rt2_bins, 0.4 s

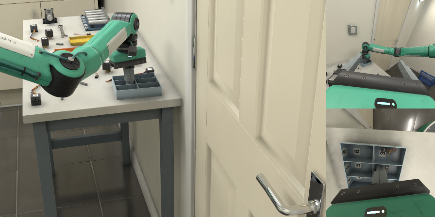R 721 -209 19, 0 -6 -100, -98 18 -1, 0. L 463 135 348, 32 -94 -7, -95 -33 2, 110. Camera -167 -1612 714, 53 73 -43, 80 -59 -2

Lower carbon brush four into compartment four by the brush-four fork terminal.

0 128 128 128 128 127 128 227 128 128 128 128 128 128 0
